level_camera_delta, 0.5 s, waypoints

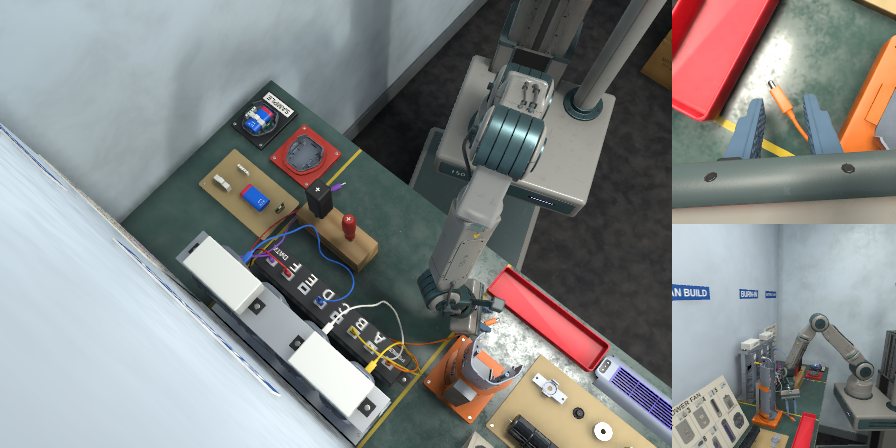R 261 1313 248, 54 83 -11, -18 -1 -98, 32. Camera 1351, -5 94 34, 100 5 0

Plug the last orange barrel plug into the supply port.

R511525500497514488497
